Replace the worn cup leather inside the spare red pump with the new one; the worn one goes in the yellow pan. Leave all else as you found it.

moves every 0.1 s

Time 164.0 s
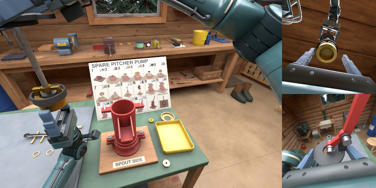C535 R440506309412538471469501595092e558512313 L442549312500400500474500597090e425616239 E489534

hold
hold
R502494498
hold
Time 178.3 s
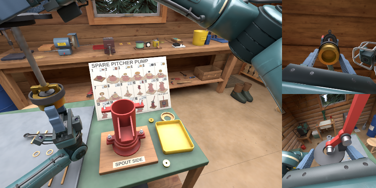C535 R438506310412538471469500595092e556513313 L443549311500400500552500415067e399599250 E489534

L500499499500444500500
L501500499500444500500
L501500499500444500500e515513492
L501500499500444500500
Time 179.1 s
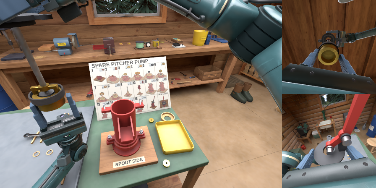C535 R438506310412538471469500595092e556513313 L443549311500400500581500559067e414611242 E489534

L500500499501444500500
L500500500500444500500
L501500499500445500500e526510494
L501500499500447500500
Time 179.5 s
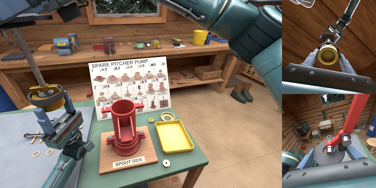C535 R438506310412538471469500595092e556513313 L443549312500400500511500599067e425616239 E489534

L500499499500465500500
L500499499500486500500
hold
hold
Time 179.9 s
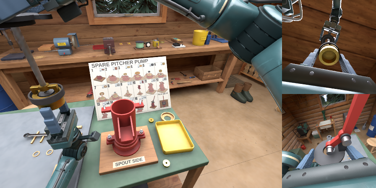C535 R438506310412538471469500595092e556513313 L443549311500400500479500598067e430617238 E489534

hold
L501500499500501500484
hold
hold
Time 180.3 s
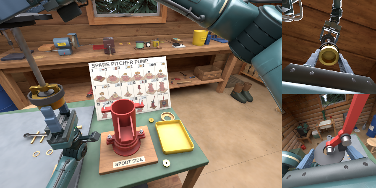C535 R438506310412538471469500595092e556513313 L443549311500400500480500598058e430617238 E489534

hold
L501499499501506500500
L501499499500527500500
L500499499500546500504e473492505
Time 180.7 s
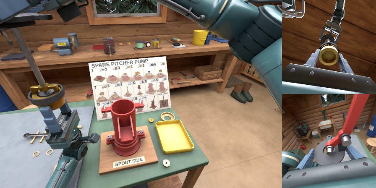C535 R438506310412538471469500595092e556512313 L443549311500400500496500600058e428616239 E489534

L500499499500554500500
L500499500500555500500
L501499500500555500500e473488508
L500499499500555501500
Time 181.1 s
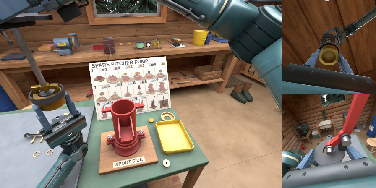C535 R438506310412538471469500595092e556513313 L443549311499400500570499571058e416612242 E489534

L500499499500555501500
L500499499500555501500
L501499500500555501500e480485509
L501499500500556501500
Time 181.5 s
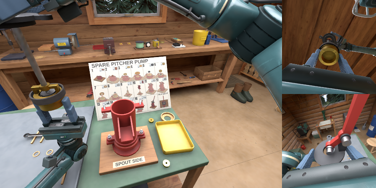C535 R438506310412538471469500595092e556513313 L443549311500400500600500498058e407606245 E489534

L501499499500556501500
L501499499499555501500e484485509
L501498499500555501500
L501498500500555501500
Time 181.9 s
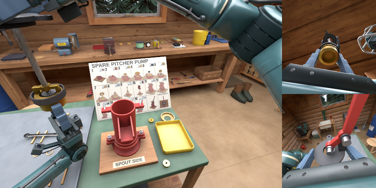C535 R438506310412538471469500595092e556513313 L443550311499400500574500432058e400600249 E489534

L501499500500555501500
L501499499500556501500e488485509
L501499499500556501500
L501498499500555501500
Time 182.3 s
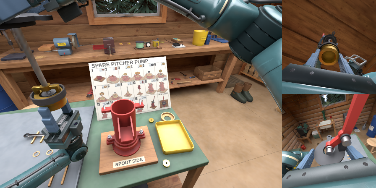C535 R438506310412538471469500595092e556513313 L443550311499400500490500401058e396594253 E489534

L501498499500555501500
L501499499500555501500e492485509
L501499499500555501500
L501499499500556501500
